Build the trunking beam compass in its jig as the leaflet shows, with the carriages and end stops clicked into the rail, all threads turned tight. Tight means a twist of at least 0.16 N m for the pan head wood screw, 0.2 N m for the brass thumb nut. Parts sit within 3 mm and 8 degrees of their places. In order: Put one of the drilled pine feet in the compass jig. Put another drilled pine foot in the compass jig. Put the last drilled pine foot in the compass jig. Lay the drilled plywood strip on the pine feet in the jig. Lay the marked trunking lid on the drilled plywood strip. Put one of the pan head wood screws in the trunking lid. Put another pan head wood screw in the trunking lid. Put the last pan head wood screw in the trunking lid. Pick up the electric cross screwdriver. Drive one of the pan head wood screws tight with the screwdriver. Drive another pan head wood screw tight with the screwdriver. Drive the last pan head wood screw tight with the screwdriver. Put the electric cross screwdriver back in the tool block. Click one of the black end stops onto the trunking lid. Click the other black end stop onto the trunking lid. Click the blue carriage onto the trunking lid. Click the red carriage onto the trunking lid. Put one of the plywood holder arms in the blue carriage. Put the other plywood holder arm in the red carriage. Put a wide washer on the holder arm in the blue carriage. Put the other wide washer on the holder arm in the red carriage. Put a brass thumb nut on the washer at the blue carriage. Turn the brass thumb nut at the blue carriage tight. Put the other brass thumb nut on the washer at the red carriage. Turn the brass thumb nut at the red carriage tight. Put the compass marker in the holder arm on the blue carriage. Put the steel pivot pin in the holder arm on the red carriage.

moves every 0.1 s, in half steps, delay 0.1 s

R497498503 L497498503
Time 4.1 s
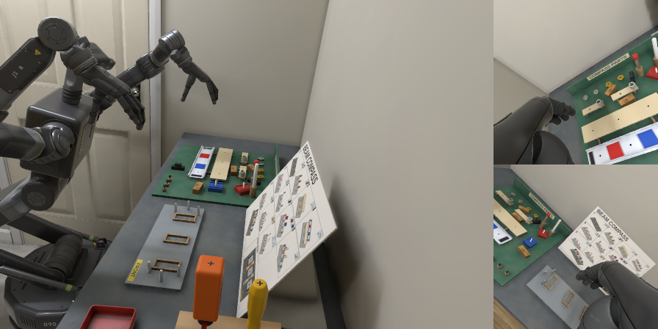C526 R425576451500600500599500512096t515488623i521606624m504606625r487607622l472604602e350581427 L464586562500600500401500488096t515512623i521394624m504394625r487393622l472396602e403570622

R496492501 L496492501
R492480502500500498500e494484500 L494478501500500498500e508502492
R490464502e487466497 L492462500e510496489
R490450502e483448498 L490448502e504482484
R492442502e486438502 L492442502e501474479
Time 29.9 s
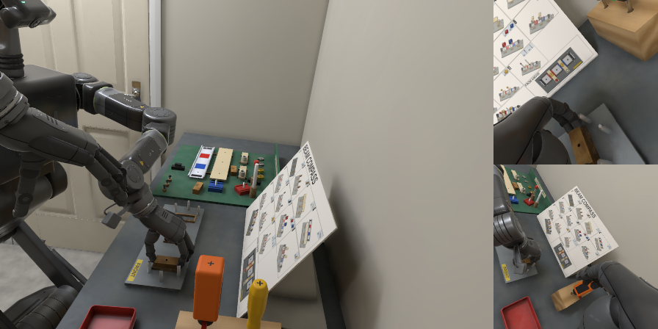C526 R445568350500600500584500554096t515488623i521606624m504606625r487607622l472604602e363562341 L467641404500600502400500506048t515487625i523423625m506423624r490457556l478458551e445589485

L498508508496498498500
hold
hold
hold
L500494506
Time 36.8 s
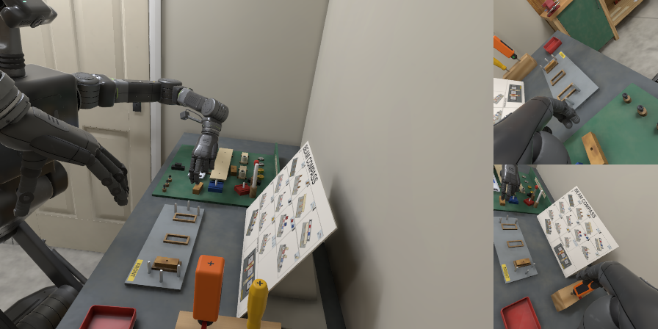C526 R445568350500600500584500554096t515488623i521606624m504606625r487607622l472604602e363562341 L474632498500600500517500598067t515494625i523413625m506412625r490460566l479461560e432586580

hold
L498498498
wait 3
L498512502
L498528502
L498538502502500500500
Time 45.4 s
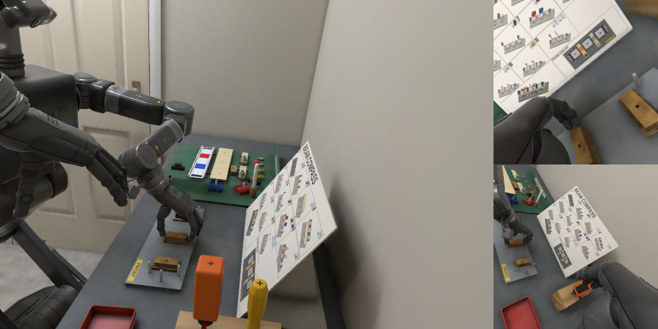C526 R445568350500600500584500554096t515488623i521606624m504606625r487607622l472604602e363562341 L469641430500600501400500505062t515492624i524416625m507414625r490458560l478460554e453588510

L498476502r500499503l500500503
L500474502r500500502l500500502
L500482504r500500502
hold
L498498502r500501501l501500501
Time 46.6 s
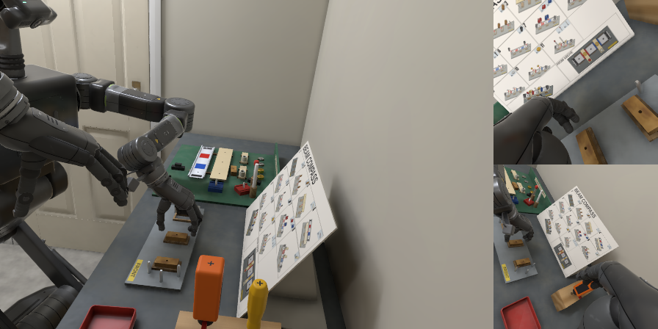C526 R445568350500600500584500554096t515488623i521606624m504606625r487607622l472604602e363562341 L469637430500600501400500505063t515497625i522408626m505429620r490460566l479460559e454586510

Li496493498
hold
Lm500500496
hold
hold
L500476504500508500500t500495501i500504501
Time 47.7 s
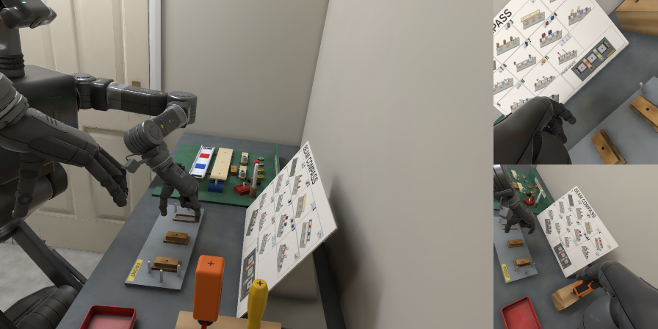C526 R445568350500600500584500554096t515488623i521606624m504606625r487607622l472604602e363562341 L471627437501600501403501524048t515497624i515410626m506456575r490460566l479461560e455580526

L530494604500538500500t500494500i500503500
L530500604500538502500t500485499i500511499m500500497r500500498l500500498
L530498602500536500500t501478498i502520499r500500497l501500497
L530498604500536500500t500503500i500498500m500500501r500500501l500501500e454498612
L530498604500538500500t499512500l500500502e448496604
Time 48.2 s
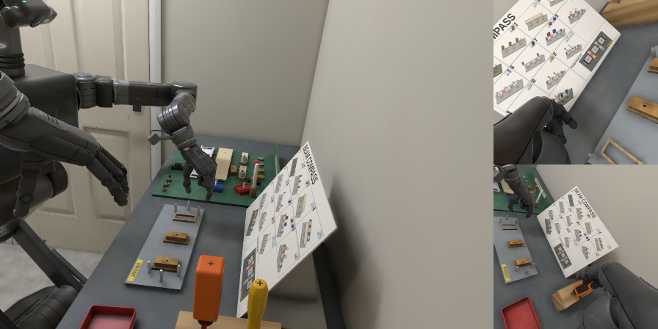C526 R445568350500600500584500554096t515488623i521606624m504606625r487607622l472604602e363562341 L479626461501600500414501551028t516482624i516422626m506457572r490460564l479461558e450581553

L532498606498538502500r500500502l500500502e444496594
L530498604498538500500
L530498604500538500500t500502500
R498498502 L530498602500538500500
L532498602500538500500
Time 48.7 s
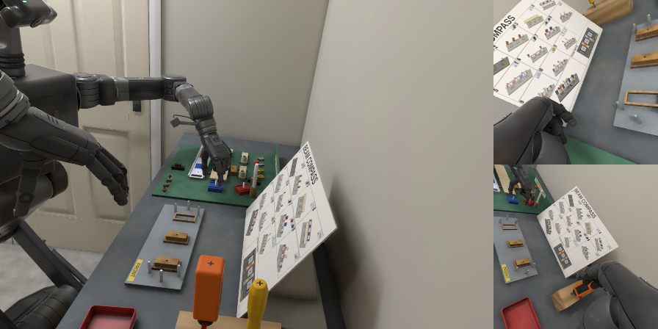C526 R445568350500600500584500554096t515488623i521606624m504606625r487607622l472604602e363562341 L487626487501600500436501576044t515494624i515413626m506457574r490460566l479461559e436580576

L530498602500538500500
L530498604502538500500
L530498602500538500500
L530500600500540500500
L528500598500538500500
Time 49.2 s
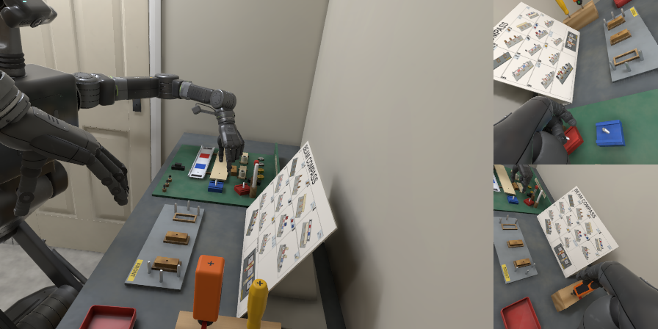C526 R445568350500600500584500554096t515488623i521606624m504606625r487607622l472604602e363562341 L496626516500600499467501594044t515494624i515413626m506457574r490460566l479461559e428582584

L526502594502536500500e510500490
L522508580502532500500e518498484
L520516564502528500500e518502480
L510526536500518500500
L504528516
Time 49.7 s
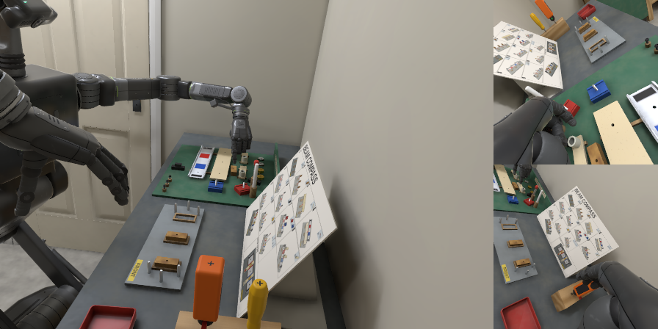C526 R445568350500600500584500554096t515488623i521606624m504606625r487607622l472604602e363562341 L503628535500600499493501600044t515494624i515413626m506457574r490460566l479461559e431583581

L498518502502502500500
L498504500
hold
hold
hold
L498512500
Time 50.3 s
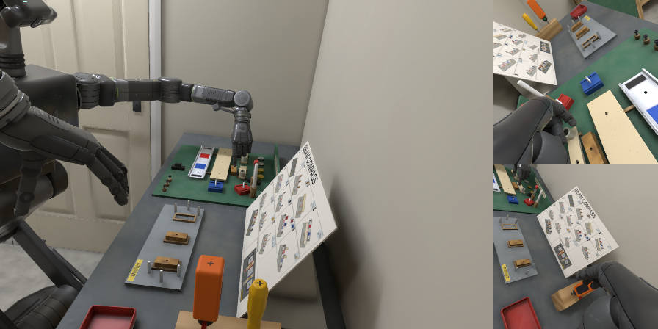C526 R445568350500600500584500554096t515488623i521606624m504606625r487607622l472604602e363562341 L503633537500600500496500600044t515494624i515413626m506457574r490460566l479461559e432584580

L498526500500500498500
L498536500
L498536498
L498532498
L498522500
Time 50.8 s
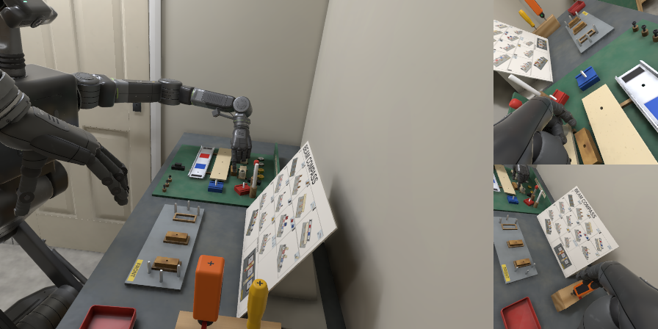C526 R445568350500600500584500554096t515488623i521606624m504606625r487607622l472604602e363562341 L503639537500600500496500600044t515494624i515413626m506457574r490460566l479461559e432587580

L498510500
hold
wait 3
Lt500497500
Lt500495500i500502499
hold
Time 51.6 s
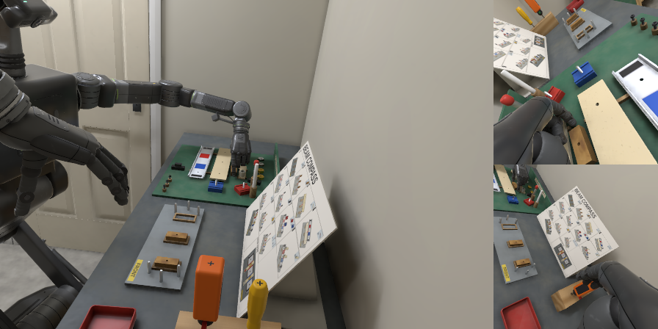C526 R445568350500600500584500554096t515488623i521606624m504606625r487607622l472604602e363562341 L503643537500600500496500600043t515493624i515413626m506457574r490460566l479461559e432588580

Lt500496500i500503500
Lt500496500i500506500
Lt500496500
Li500505500
Lt500497500i500505500
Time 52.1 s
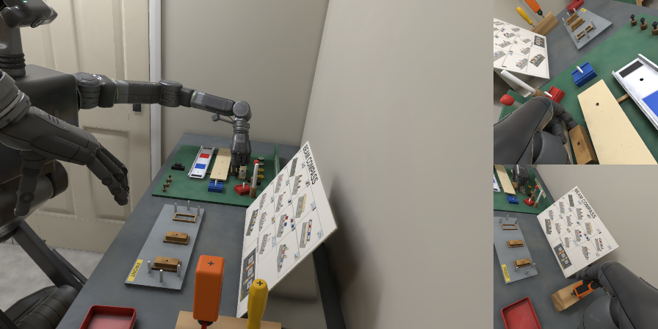C526 R445568350500600500584500554096t515488623i521606624m504606625r487607622l472604602e363562341 L503643537500600500496500600033t515487624i515420625m506457574r490460566l479461559e432588580

Lt501494500i501508500m500500499r500500499l500500499
Lt501485498i501516498m500500497r500500497l500500497
Lt502477496i502522496l501500497
L498492500m501500497r500500497
L498484500t502475495i503524495m501500497r500500497l501499498
L498464500500498500500m500500497l500500498
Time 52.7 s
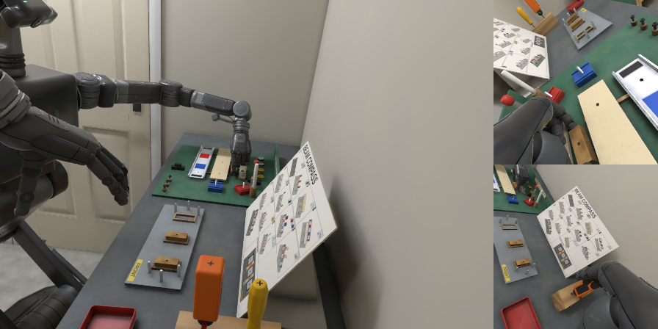C526 R445568350500600500584500554096t515488623i521606624m504606625r487607622l472604602e363562341 L503642537500600500496500600031t515485624i515422625m506457571r490460563l479461556e432588580

L498446498500492500500t501476495m500500497r500500497l500500498
L492424484500478500500m500500497r500500497l500500498
L484416464500464500500e474464528
L470434434500456500500m500500497r500499497l500499498e468474530
L460464410500454500500e476484522
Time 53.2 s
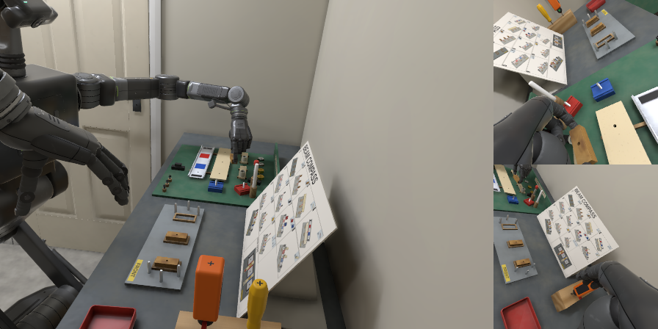C526 R445568351500600500584500554096t515488623i521606624m504606625r487607622l472604602e363562341 L502626532500600500478500598030t515485624i516422626m507457566r491460559l479460553e429583583

L456488394500454500500
L456494390500452500500t502476495m500499498r499499499l500499499
L454498390498452500500
L454498390498452500500
L454498392498452500500m500499499r500498499
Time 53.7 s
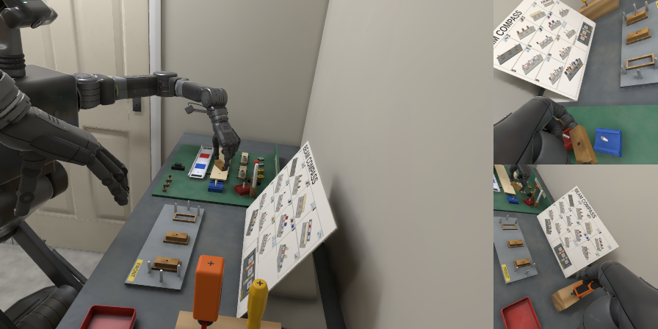C526 R445568350500600500584500554096t515488623i521606624m504606625r487607622l472604602e363562341 L489624502500600501437500578031t515485624i516422626m506456563r490458556l478459551e428580584

L456496392498452500500
L456496390498452500500e562492432
L456498390500452500500e570490412
L456498394500452500500e572492392
L454500394500452500500e568498380
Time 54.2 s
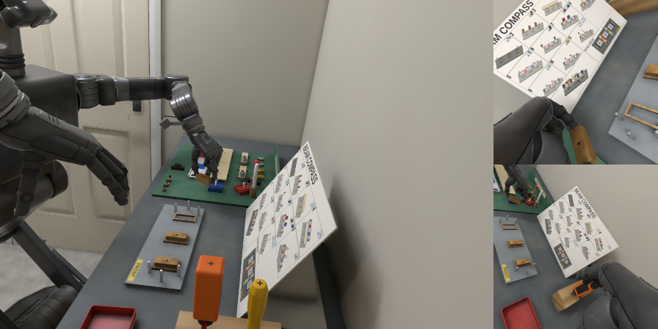C526 R445568350500600500584500554096t515488623i521606624m504606625r487607622l472604602e363562341 L479624477500600500413500550031t515485624i516422626m506455562r490457556l478459551e440579570

L456510396500452500500e562502366
L462524406500454500500e548510368
L472548436500460500500e530526396
L484560468500466500500e514532432
L494558494500478500500
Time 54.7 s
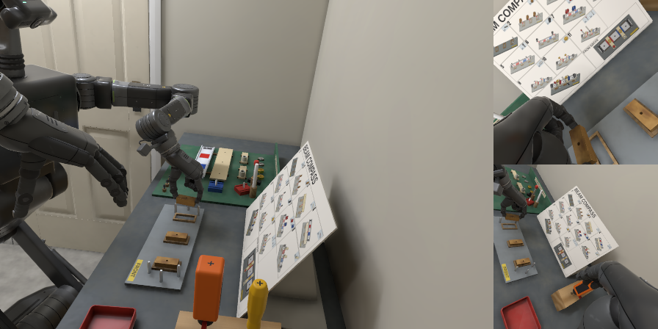C526 R445568350500600500584500554096t515488623i521606624m504606625r487607622l472604602e363562341 L470633455500600501401500511031t515485624i516422626m506455562r490457556l478459551e454583537

L498544502498488500500
L498522502
hold
hold
Lt503476495
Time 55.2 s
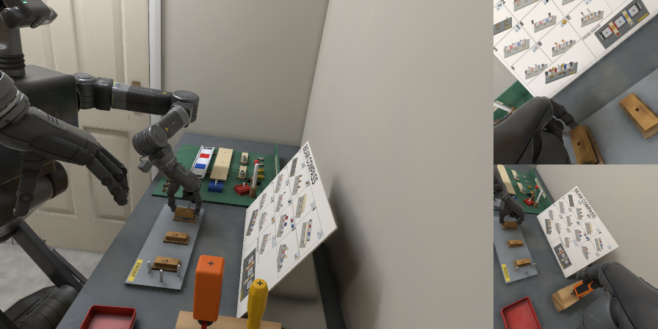C526 R445568350500600500584500554096t515488623i521606624m504606625r487607622l472604602e363562341 L470639454500600500400500506031t515485624i516422626m506455562r490457556l478459551e454586535

hold
L500498504
hold
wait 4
L498498504
hold
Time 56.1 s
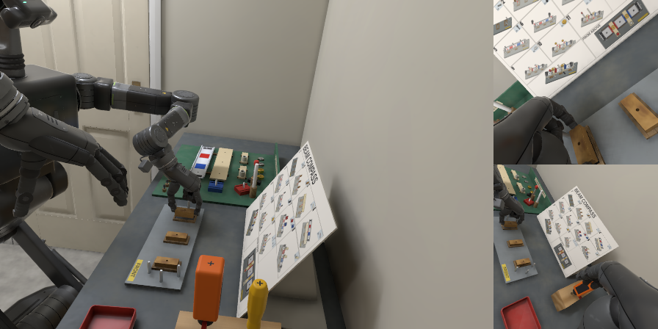C526 R445568350500600500584500554096t515488623i521606624m504606625r487607622l472604602e363562341 L470639455500600500400500506031t516485624i516422626m506455562r490457556l478459551e454586535

hold
hold
L500500502508500500500
L500504500520502502500
L500506498522504504500
L498506500514502502500
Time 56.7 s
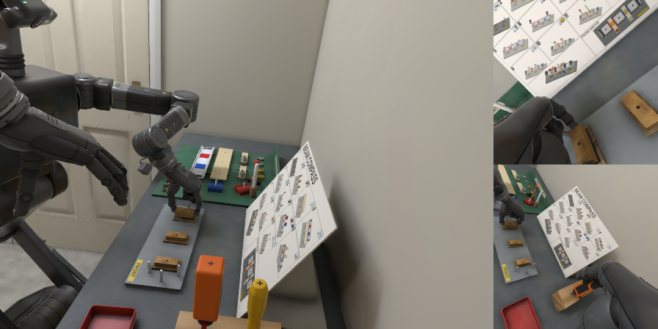C526 R445568350500600500584500554096t515488623i521606624m504606625r487607622l472604602e363562341 L470639455499600506400499506031t516485624i516422626m506455562r490457556l478459551e454586533

L498506502
hold
L502502502
L504500498
L504500498498500500500
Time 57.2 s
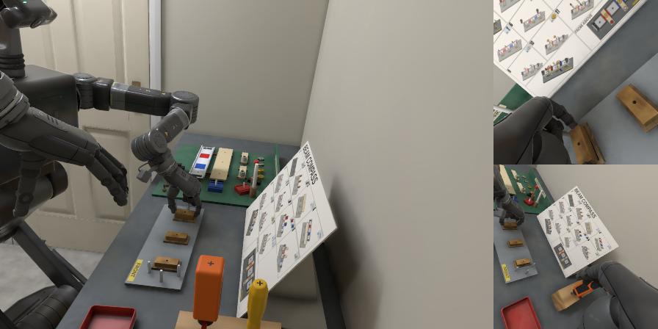C526 R445568350500600500584500554096t515488623i521606624m504606625r487607622l472604602e363562341 L470641455499599512400498507031t516485624i516422626m506455562r490457556l478459551e455585530

L500498500496500498500
L500500504490500496500
L498502508484500494500
L496502510484500494500
L496504510486500496500
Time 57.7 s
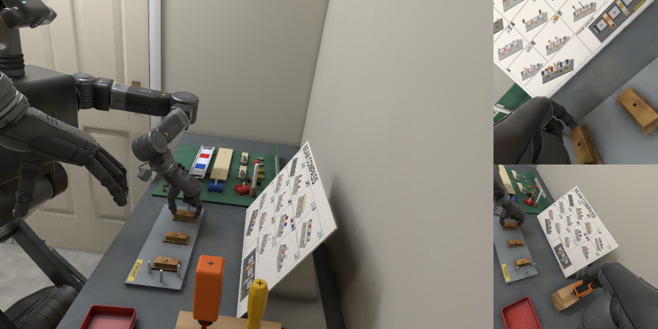C526 R445568350500600500584500554096t515488623i521606624m504606625r487607622l472604602e363562341 L470641455500600506400500507032t516486624i516423626m506455562r490457556l478459551e454587532

L496506506490500498500
L498502504496500498500
hold
L498500502
L498500502
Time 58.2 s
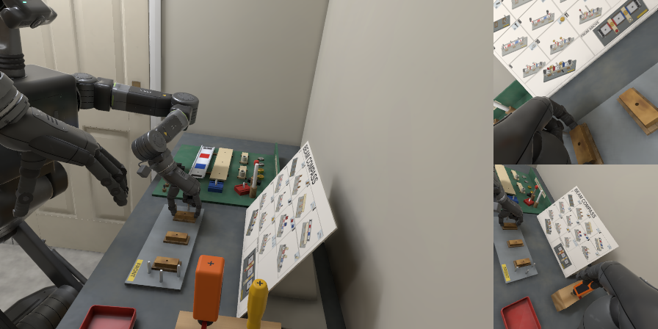C526 R445568350500600500584500554096t515488623i521606624m504606625r487607622l472604602e363562341 L470642455503600500400503507031t516485624i516423626m506455562r490457556l478459551e454589536

Lt500482497i501518496
Lt500494499i500506499
L498502502t500501500i500499500
Lt500501500
L498498502t500502500i500499500
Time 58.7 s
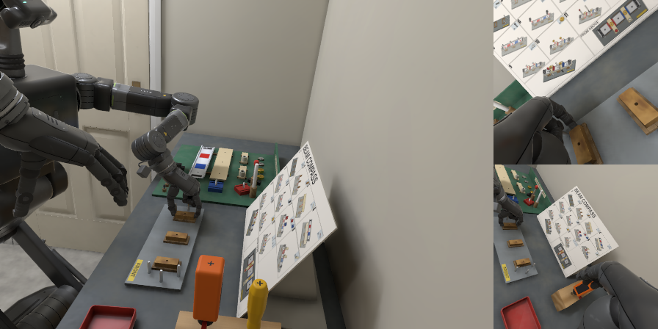C526 R445568350500600500584500554096t515488623i521606624m504606625r487607622l472604602e363562341 L470642455503600500400503507033t516486624i515421625m506455562r490457556l478459551e454589536

Lt500503500i500499500
L500496502t500506500i500495500m500501502r500501501l500501501
Lt500506500i500494500m500501506r500501502l500501504
L500494502t500503500i500496500m500500507r500502506l500501503
L498488504m500500506r500501504l501501506
L498482504m500500506r500502506e502482500
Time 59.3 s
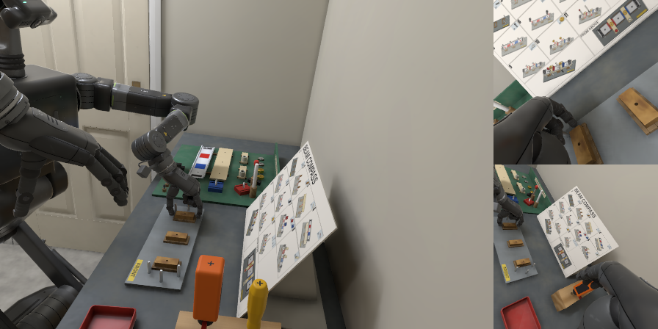C526 R445568350500600500584500554096t515488623i521606624m504606625r487607622l472604602e363562341 L470642455503600500400503507043t516493624i515415626m506456567r490458558l478460554e454589536

L498476502t499499500m500501505r500501505l501501504e502482500
L500476502r500501503l500500502
L498482502r500500502l500500501
hold
hold
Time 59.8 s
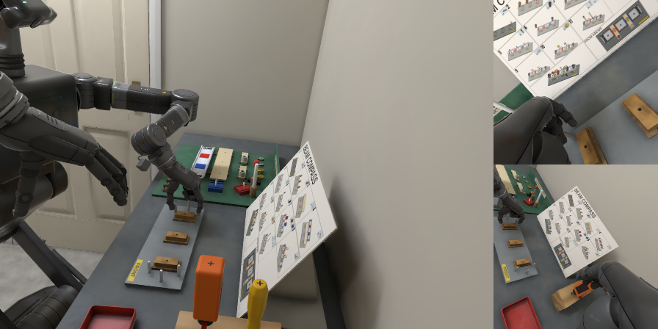C526 R445568350500600500584500554096t515488623i521606624m504606625r487607622l472604602e363562341 L470638455503600500400503507041t515492624i515415626m506457574r490460565l479461559e454585536

hold
Li500499500m500500501
Lt500505501i502494501m499499512
Lt500512501i505487501m498486535
Lt500517499i506484499m499463546
Lt500515498i506487498m501442537
Li504493498m502457517
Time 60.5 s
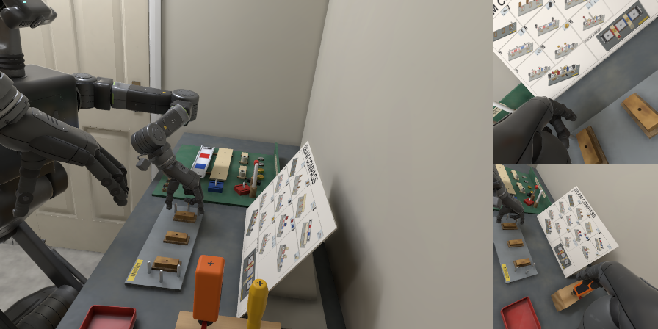C526 R445568350500600500584500554096t515488623i521606624m504606625r487607622l472604602e363562341 L470638455503600500400503507066t515503625i520401626m505444609r490460566l479461559e454585536

L500498502m501472502
Lm500488499
Lm500493499
L498486502t500495501i500505501m500508500
L498464504t500489501i500511501m500512500
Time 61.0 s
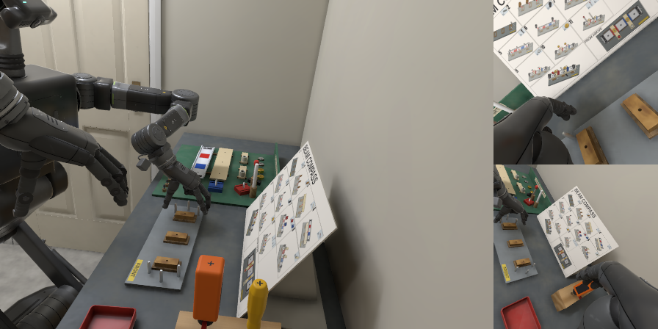C526 R445568350500600500584500554096t515488623i521606624m504606625r487607622l472604602e363562341 L470637455503600500400503507096t515512623i524394624m506394625r490460566l479461559e454585536

L504450524t500487501i500512501m500512500
L512450556t500487500i500511500m500510500
L518462588t500495500i500504500m500505500e478476588
L520480606500500502500t500495500i500504500m500505500e466484604
L522494612t500496500i500501500m500501500e456494608
